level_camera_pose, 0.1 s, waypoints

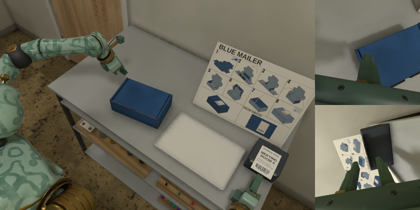R 364 843 311, 60 10 79, -7 99 -8, 35. L -130 765 762, 42 88 23, 49 -1 -87, 0. Base. Camera 1701, 2 80 61, 100 -2 0
R591711328560510579493599492035 L468691440542588523549499413000 B500500500

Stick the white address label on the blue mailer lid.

R593710331559518579489598485035 L467691440542588523549499413000 B500499500
